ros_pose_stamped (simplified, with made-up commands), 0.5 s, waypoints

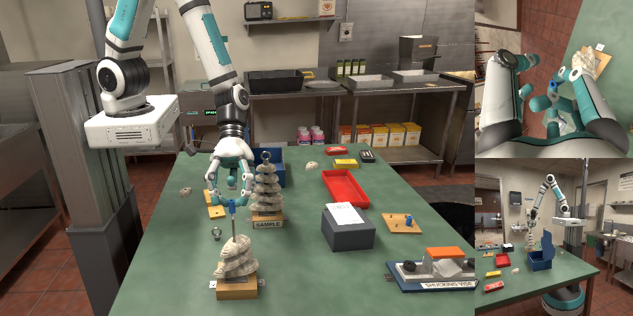R 372 -314 249, -3 -64 -77, 62 59 -51, 39, tips 0 -49 146, 12 -6 143, -12 -17 93, -9 9 143, -47 -15 147. Base. Camera 420 -933 633, -4 91 -41, 100 2 -5
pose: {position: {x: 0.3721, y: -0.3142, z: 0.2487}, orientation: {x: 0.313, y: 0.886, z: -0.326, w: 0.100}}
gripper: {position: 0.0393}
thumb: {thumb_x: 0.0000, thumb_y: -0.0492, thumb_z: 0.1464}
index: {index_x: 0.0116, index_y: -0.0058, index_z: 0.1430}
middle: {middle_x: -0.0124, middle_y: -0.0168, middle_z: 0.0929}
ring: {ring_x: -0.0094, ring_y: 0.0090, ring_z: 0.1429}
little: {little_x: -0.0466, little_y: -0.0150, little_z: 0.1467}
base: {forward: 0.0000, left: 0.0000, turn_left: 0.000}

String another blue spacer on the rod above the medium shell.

pose: {position: {x: 0.3720, y: -0.3142, z: 0.2395}, orientation: {x: 0.310, y: 0.887, z: -0.328, w: 0.100}}
gripper: {position: 0.0248}
thumb: {thumb_x: 0.0000, thumb_y: -0.0494, thumb_z: 0.1473}
index: {index_x: 0.0016, index_y: 0.0009, index_z: 0.1363}
middle: {middle_x: -0.0123, middle_y: -0.0161, middle_z: 0.0930}
ring: {ring_x: 0.0001, ring_y: 0.0014, ring_z: 0.1356}
little: {little_x: -0.0470, little_y: -0.0155, little_z: 0.1471}
base: {forward: 0.0003, left: -0.0001, turn_left: 0.000}
